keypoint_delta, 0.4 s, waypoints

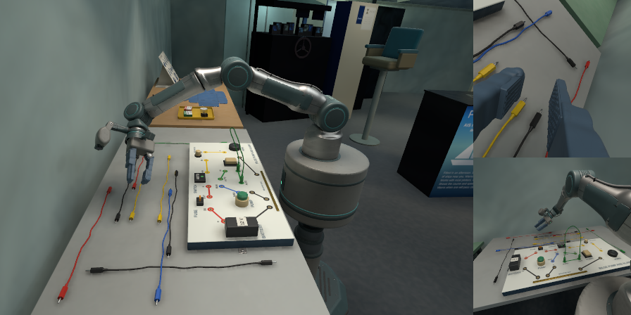R -294 491 809, 13 56 -82, -82 -41 -41, 32. Base. Camera 629, 3 44 90, 100 -7 0

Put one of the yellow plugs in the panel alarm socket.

R480612487509455472493484493
